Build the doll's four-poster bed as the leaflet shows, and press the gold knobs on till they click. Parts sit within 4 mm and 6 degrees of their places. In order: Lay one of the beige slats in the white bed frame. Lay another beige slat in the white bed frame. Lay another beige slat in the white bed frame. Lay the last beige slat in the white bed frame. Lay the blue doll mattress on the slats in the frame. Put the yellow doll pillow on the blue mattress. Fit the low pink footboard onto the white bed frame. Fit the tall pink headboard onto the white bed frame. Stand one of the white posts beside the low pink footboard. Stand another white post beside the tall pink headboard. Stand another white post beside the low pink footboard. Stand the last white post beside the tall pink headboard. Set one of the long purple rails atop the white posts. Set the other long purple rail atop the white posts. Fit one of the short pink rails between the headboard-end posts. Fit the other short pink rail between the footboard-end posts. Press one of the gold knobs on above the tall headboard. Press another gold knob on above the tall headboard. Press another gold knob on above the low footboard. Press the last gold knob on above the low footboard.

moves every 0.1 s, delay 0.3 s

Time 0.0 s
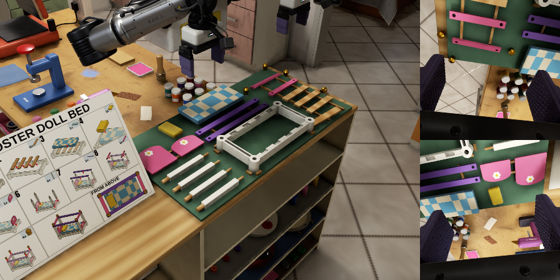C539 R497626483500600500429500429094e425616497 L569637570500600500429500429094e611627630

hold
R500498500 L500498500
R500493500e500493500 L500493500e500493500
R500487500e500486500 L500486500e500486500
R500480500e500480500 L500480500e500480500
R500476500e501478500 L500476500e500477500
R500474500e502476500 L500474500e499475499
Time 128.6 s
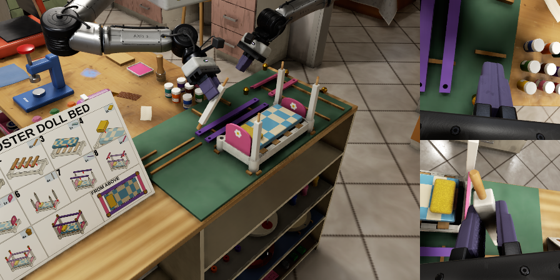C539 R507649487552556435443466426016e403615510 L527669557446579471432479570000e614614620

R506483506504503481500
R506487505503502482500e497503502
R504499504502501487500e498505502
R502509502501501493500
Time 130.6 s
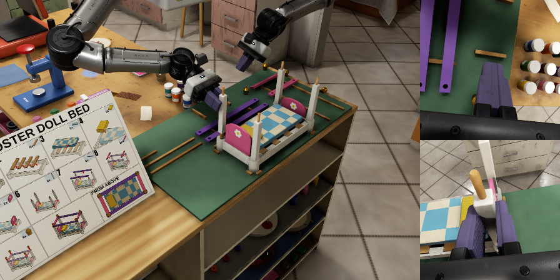C539 R511661491566534433429500430016e401630516 L527669557446579471432479570000e614615620

hold
R500504500
R500509500e501501500
R500510500
R500508500
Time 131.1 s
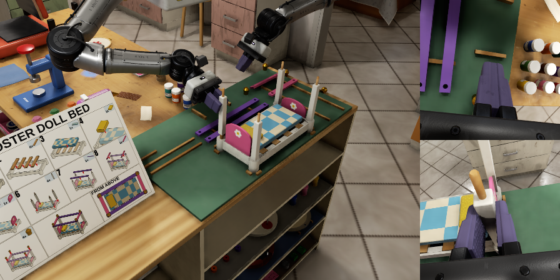C539 R511662491566534433429500430016e401630516 L527669557446579471432479570000e614615620

R500506500
R500504500500500500517
hold
hold
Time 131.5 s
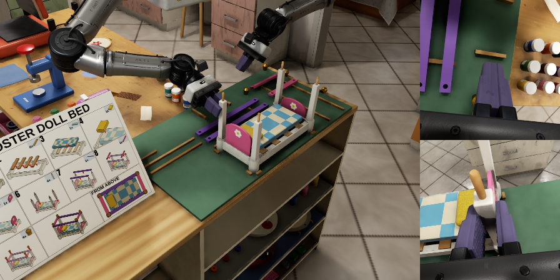C539 R511666491566534433429500430016e401631516 L527669557446579471432479570000e614614620

hold
hold
hold
hold
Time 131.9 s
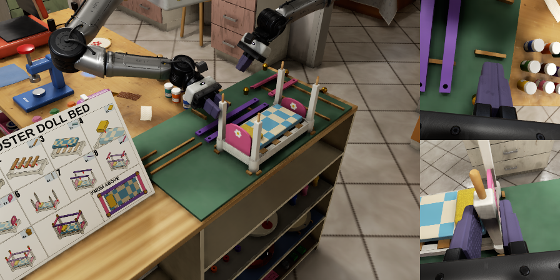C539 R511666491566534433429500430028e401632516 L527669557446579471432479570000e614614620

hold
R494487506 L507496513
R489473511 L516492526
R489463513500499502500 L523489539
R494463511500498504500 L526488545
R500475509499496510500 L528486548e520484556
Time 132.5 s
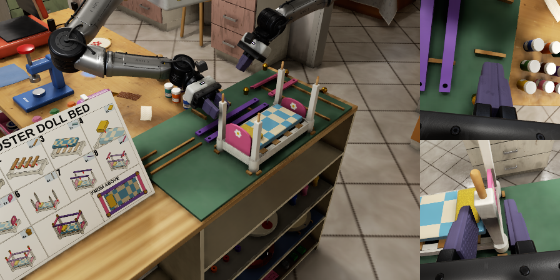C539 R510665492566534433429500430033e400631516 L528668558446579471432479571000e615614622

R505492509499495516500e511486490 L529485548
R510504512499493518500 L529485548
R511508513499492518500 L528486546
R511511513499492519500 L523489539
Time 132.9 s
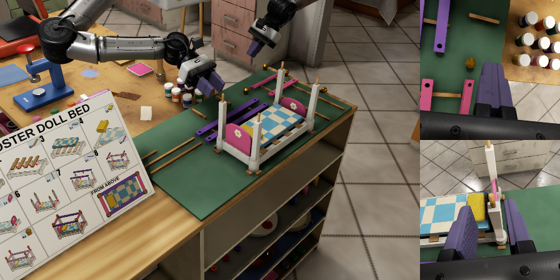C539 R507651497565539435431494428033e397623515 L538663576446579471432479570000e623609642

R511510513499492519500 L516492529
R511509513500491518500 L509496515
R511509513500490517500
R510509513500489517500
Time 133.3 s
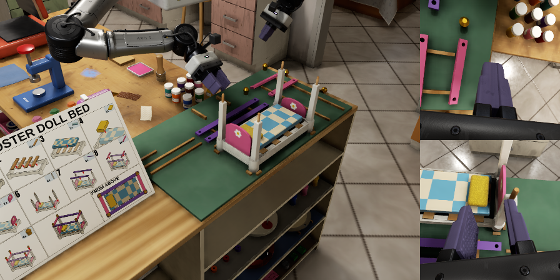C539 R511654502560555441443476421033e405621511 L549657595446579471432479570000e626604669

R510509513501489517500
R511509514501489516500
R511509514502488516500e525491492
R510510513502488516500
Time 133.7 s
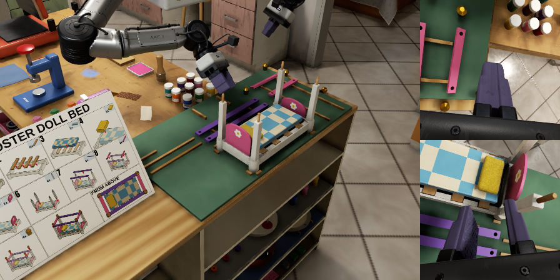C539 R516658507552568449463464414033e414620507 L551656599446579471432479571000e626603675

R509509512502488515500
R508511512503487515500
R508511512503486514500
R507512510504486514500
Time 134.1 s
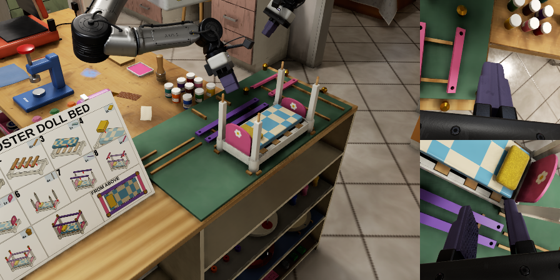C539 R520662513542580458487460409033e424617504 L551656599446579471432479570000e626603675

R506512509504486514500
R505513509504486513500
R504513509505485512500
R504514507506485512500
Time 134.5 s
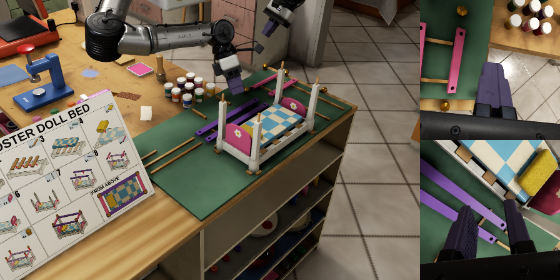C539 R524666518531590469514464408033e433615503 L551656599446579471432479570000e626603675

R503514506506485512500
R502516506506485511500
R501516505506485510500
R500517504507485510500
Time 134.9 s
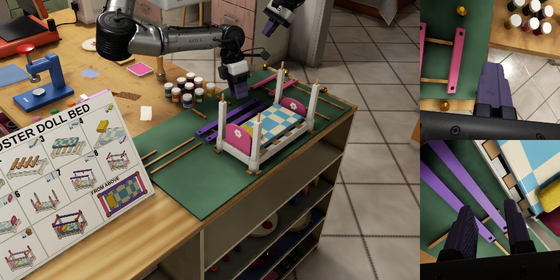C539 R525672521519596481539475411033e441614503 L551656599446579471432479570000e626603675

R500517503508485509500
R500517503506488507500
R499515502504492504500e508504502
R499509501502496502500e504501501
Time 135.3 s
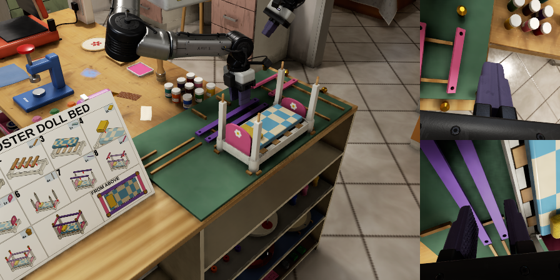C539 R526679523507600493561490421033e446616503 L551656599446579471432479570000e626603675

hold
hold
R500501500
hold
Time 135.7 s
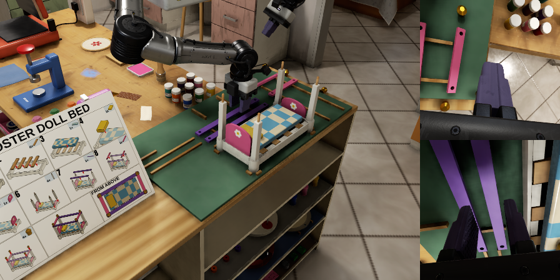C539 R526685524500600500571500429033e449617504 L551656599446579471432479570000e626603675

hold
R500514499
R500528499
R500534501
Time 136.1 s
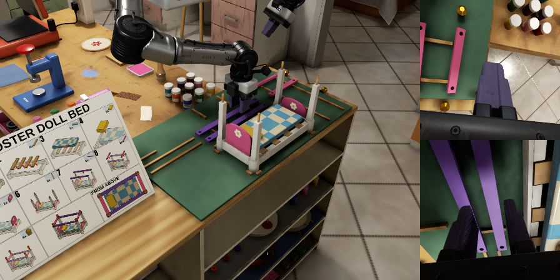C539 R526685524500600500571500429033e450617504 L551656599446579471432479570000e626603675

R500528500
R500520500
R500513500
R500506500
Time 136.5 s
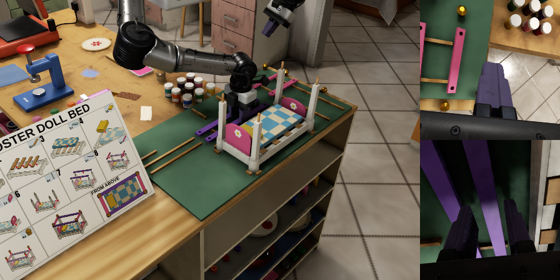C539 R526696524500600501571501429033e450622505 L551656599446579471432479570000e626603675

hold
hold
R500500500499501500467
hold
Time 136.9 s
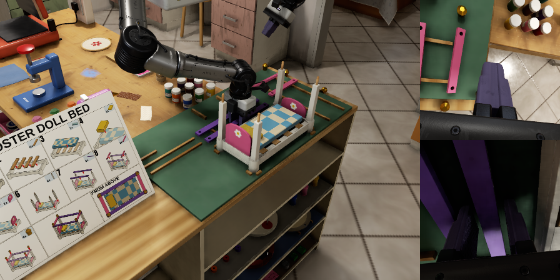C539 R526700524500600500571500429033e451626507 L551656599446579471432479570000e626603675

R500500500500500500500
hold
hold
hold
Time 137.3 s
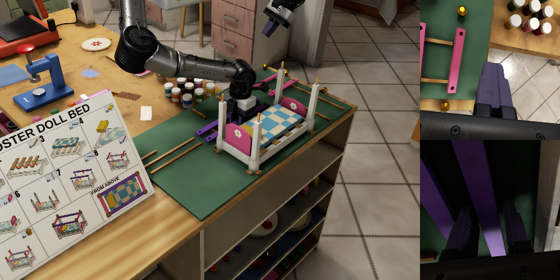C539 R526700524500600500570500429026e451626507 L551656599446579471432479570000e626603675

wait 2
R500487500
R500472500e498483494
R501458500e497475492
R500451500
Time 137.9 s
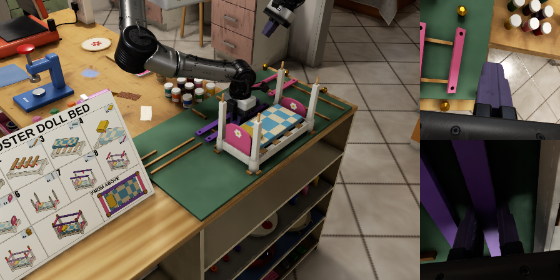C539 R526700524500600500570500429019e451626507 L551656599446579471432479570000e626603675

R500448500
R500448500
R501448500 L500500500
R502448498
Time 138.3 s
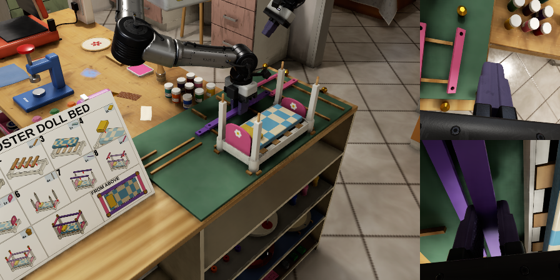C539 R526685524500600500570499429019e450617504 L552656599446579471432479570000e626603675

R506449494e504472498
R511452489e508471499
R519458481
R526467474
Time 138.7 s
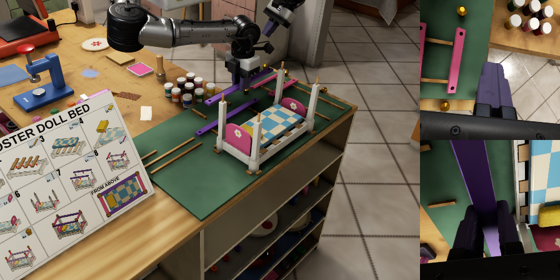C539 R526663524500600500570500429019e448607502 L551656599446579471432479570000e626603675

R532479468
R536489465
R537496463
R537500463
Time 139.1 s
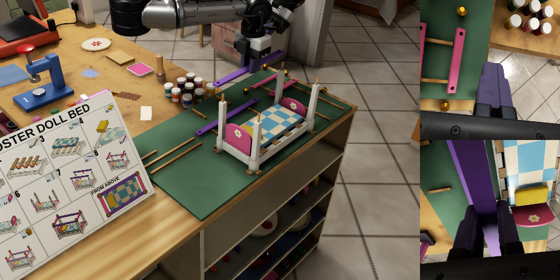C539 R533645516500600500570500429019e453597502 L551656599446579471432479570000e626603675

R536505463e539501512
R533509466e539502514
R521516478
R509522490
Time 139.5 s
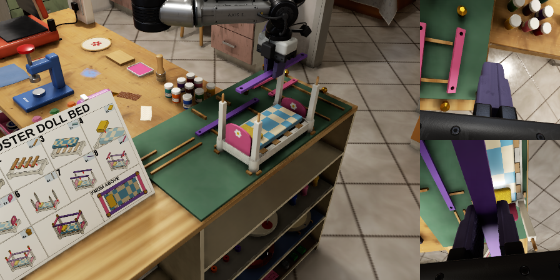C539 R548642501500600501570501429019e467596505 L551656599446579471432479570000e626603675

R501517497
hold
hold
hold
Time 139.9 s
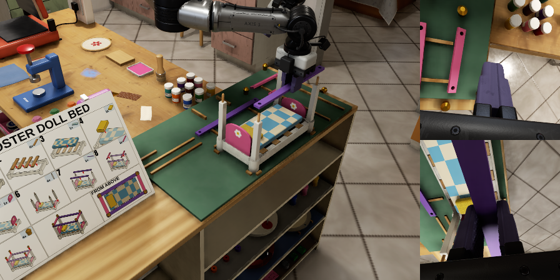C539 R558648492500600500570500429019e478599510 L552656599446579471432479570000e626603675

R500504501
R500507501
R500509500
R500507500
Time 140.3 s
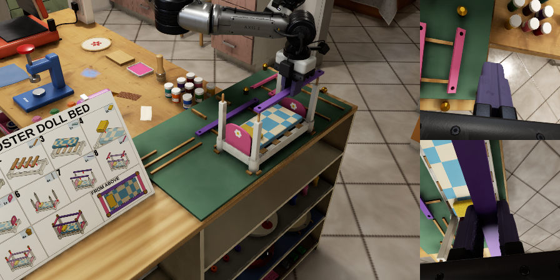C539 R558649492500600500570500429019e478600510 L552656599446579471432479570000e626603675

R500504500
hold
hold
R500506500
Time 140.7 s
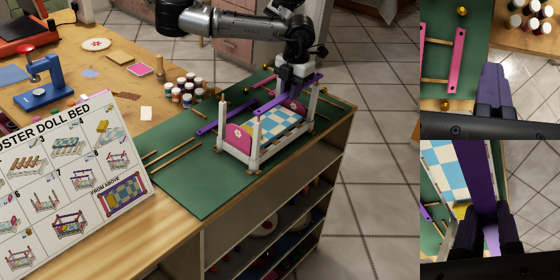C539 R558652492500600500570500429019e478601510 L551656599446579471432479570000e626603675

R500512500
R500514500
R500510500
R500506500
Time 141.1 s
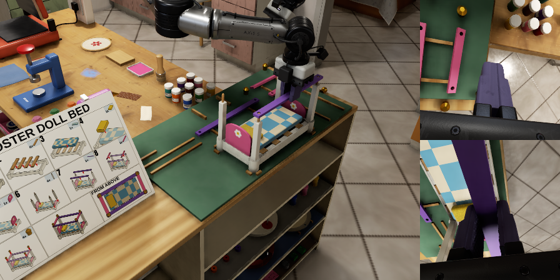C539 R558654492500600500570500429019e478602510 L552656599446579471432479570000e626603675

R500504500500500500515
R500502500500500500513
hold
hold
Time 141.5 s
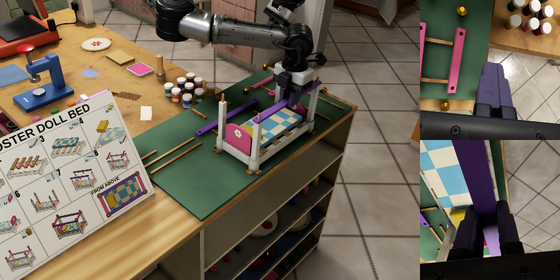C539 R558658492500600500570500429019e479604510 L551656599446579471432479570000e626603675

hold
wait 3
R498486502
R494475506e491485495
R482479518e477485489
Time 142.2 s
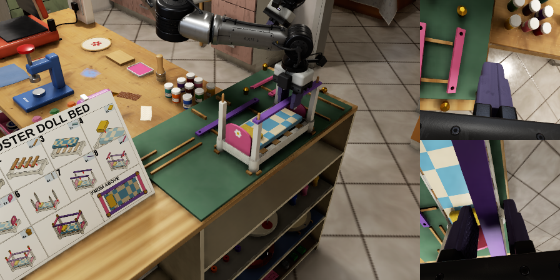C539 R558658492500600500570500429032e479605510 L551656599446579471432479570000e626603675

R469494531500500500503
R460504540
R459504541
R460505541e465501492
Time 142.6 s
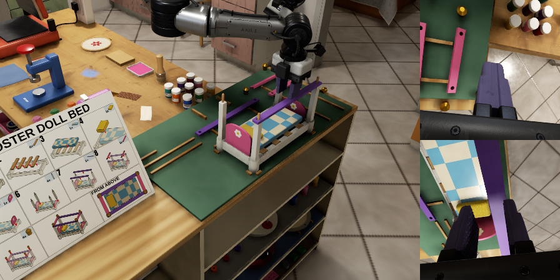C539 R555651495500600500570499429032e474600508 L552656598446579471432479570000e626602675

R461506540501500501500e468502494
R461512540e472505496
R462520538e473512497
R468529532e480514499
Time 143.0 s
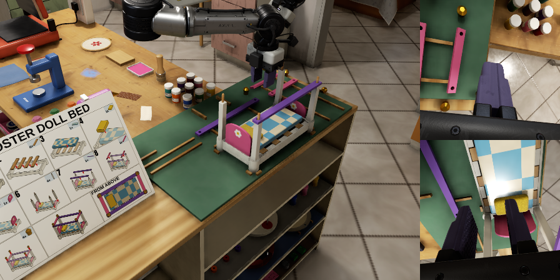C539 R538653512500600499570499429035e457601503 L552656599446579471432479570000e626603675

R474541526
R483548517
R491551510
R496545504
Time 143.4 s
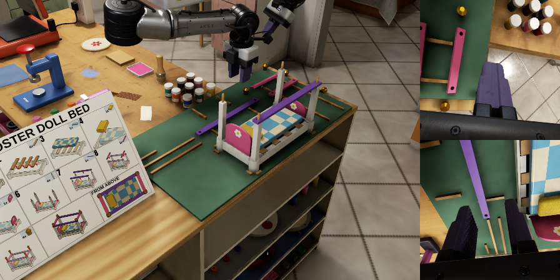C539 R523660527500600499570500429035e446605502 L551656599446579471432479570000e626603675

R499534502
R500518500
hold
R500500499
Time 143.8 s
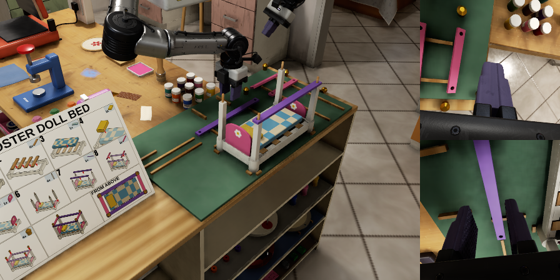C539 R518680532499600500570500429035e444616503 L552656599446579471432479570000e626603675

hold
R500502500
R500514500
R500527500
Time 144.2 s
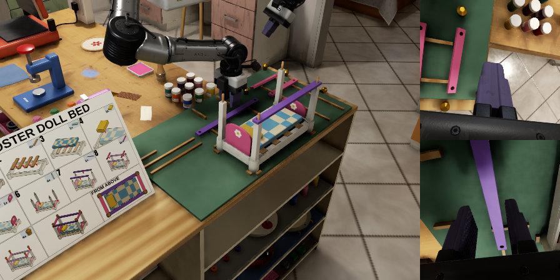C539 R518685532500600500570500429035e445618504 L551656599446579471432479570000e626603675

R500532500e503514504
R500529500e503512504
R500521500e502509503
R499513500
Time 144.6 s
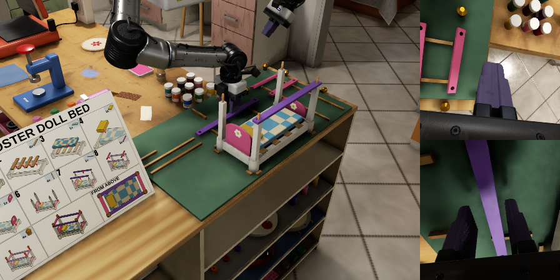C539 R518692532499600500570501429035e445621504 L551656599446579471432479570000e626603675

R500505500
hold
hold
R500500500500500499465
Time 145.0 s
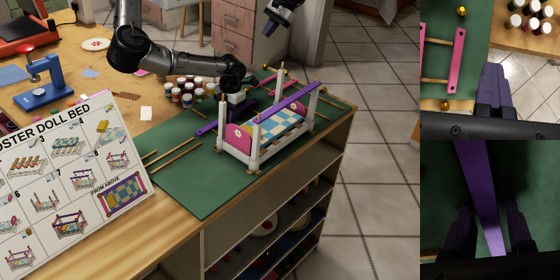C539 R518700532499600500570501429035e446625506 L551656599446579471432479570000e626603675

hold
hold
hold
hold
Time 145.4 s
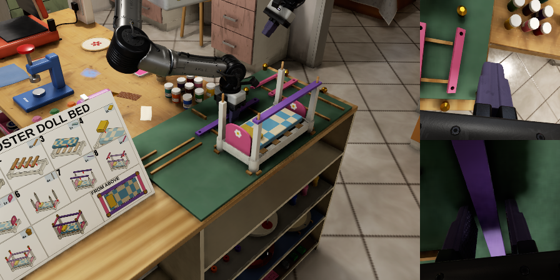C539 R518700532500600500570500429035e446626506 L552656599446579471432479570000e626603675

hold
hold
hold
hold
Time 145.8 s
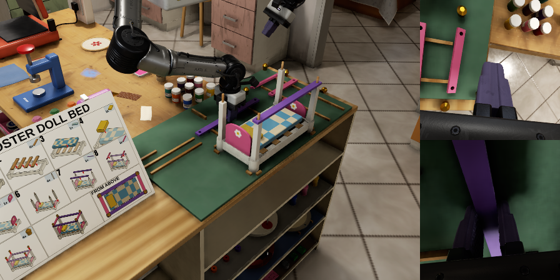C539 R518700532500600500570500429019e446626506 L551656599446579471432479570000e626603675

hold
R500486500
R500471500
R500457499
R500451499
R502447499
R504448497e500470494
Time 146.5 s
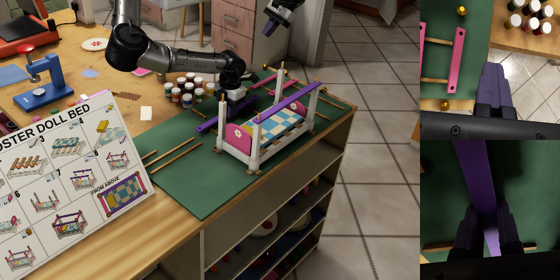C539 R518694532501600500570500429019e445623505 L551656599446579471432479570000e626603675

R509449492
R514451486
R520456480
R524461476
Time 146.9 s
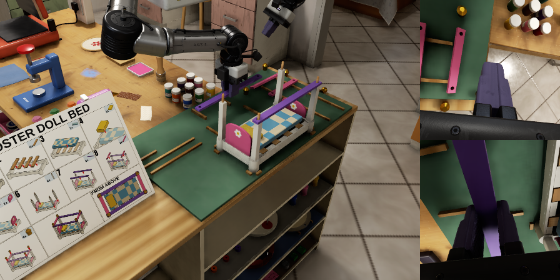C539 R519673531501600500570499429019e444612502 L551656599446579471432479570000e626603675

R527464473
R527469473
R520487480
R511505489
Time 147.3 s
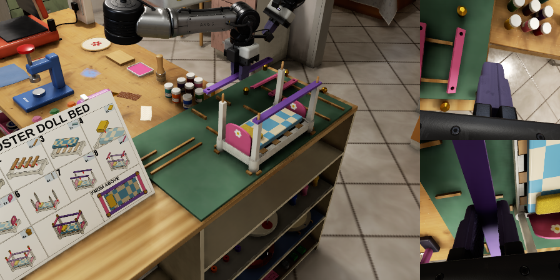C539 R526654524500600500570500429019e448602502 L551656599446579471432479570000e626603675

R504510496
hold
hold
hold
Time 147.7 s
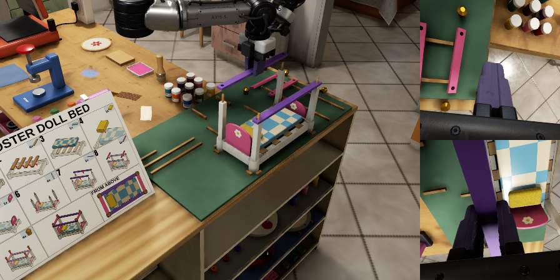C539 R535648515500600500570500429019e454599502 L552656599446579471432479570000e626603675

R500504500e500499500
R500508500
R500509500
R500507501
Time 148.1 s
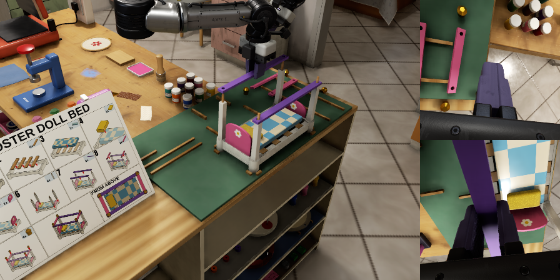C539 R535649515500600500570500429019e454600502 L551656599446579471432479570000e626603675

R500504500
hold
hold
hold
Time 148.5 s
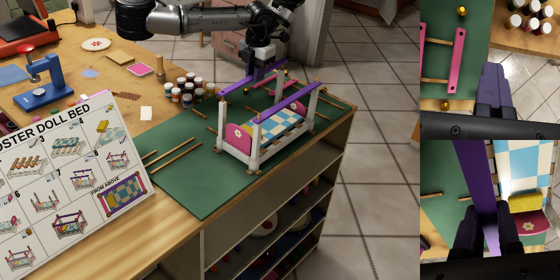C539 R535652515500600500570500429019e454601502 L551656599446579471432479570000e626603675

R500505500
R500511500
R500513501
R500511501
R500507500
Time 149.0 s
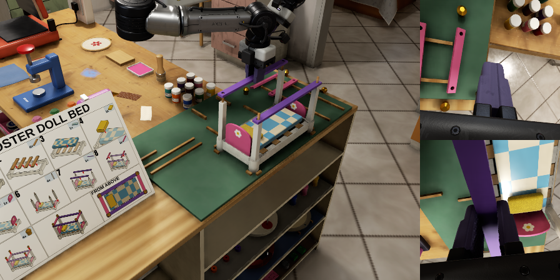C539 R535653515500600500570500429019e454601502 L551656599446579471432479570000e626603675

R500504499500499500514
R500501499500499500513
hold
hold
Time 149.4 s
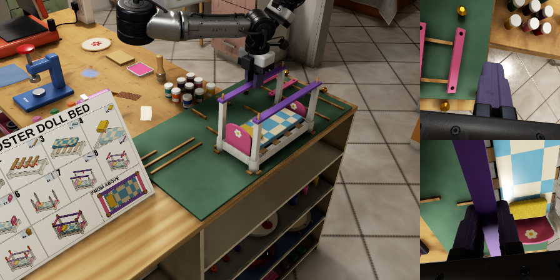C539 R535658515500600500570500429019e455604503 L551656599446579471432479570000e626603675

hold
hold
hold
hold
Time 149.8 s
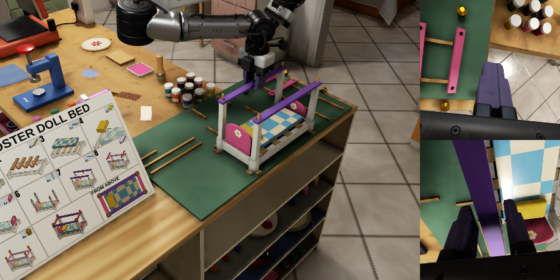C539 R535658515500600500571500430033e455604503 L551656599446579471432479570000e626603675

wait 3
R500486501 L512500509
R502473504 L525500518
R509467516e510481501 L536500527
R516471530500500500503e521482503 L542500531
R522481540 L544500533
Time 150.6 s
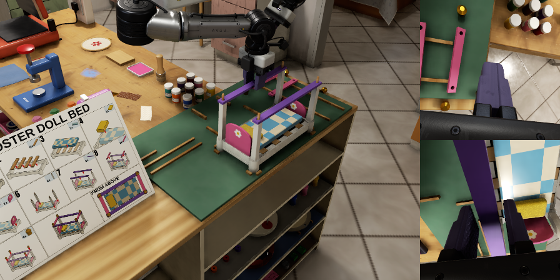C539 R535656515500600500571500430032e454603503 L553656600446579471432479571000e626603677

R525494546 L545500533
R527499548 L544500534
R527500548 L545500533
R527500548e540499516 L545500533
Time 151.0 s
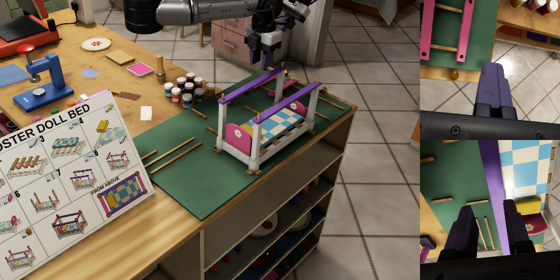C539 R541645525501600500571499429034e462597504 L570656612446579471432479570000e620601701

R526500548e541498519 L543500531
R526500548e541499522 L535500526
R526502548e540501524 L526501519
R526508546e538506526 L514501510
